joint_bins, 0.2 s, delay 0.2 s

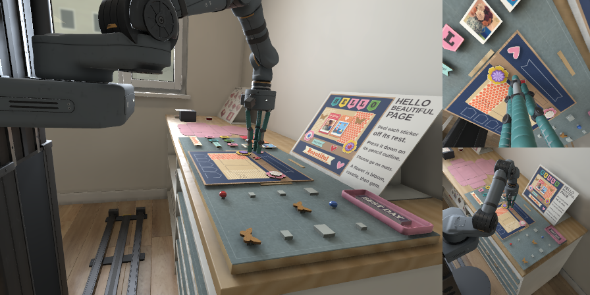R joints 34 -70 54 81 -14 53 -67, 544 172 54, -1 -1 -100, 100 -2 -1, 20. Torso joints 751. Base. Camera 218 -561 251, 26 93 -25, 97 -25 7

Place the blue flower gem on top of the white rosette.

138 129 120 135 128 130 173 71 128 128 128 128
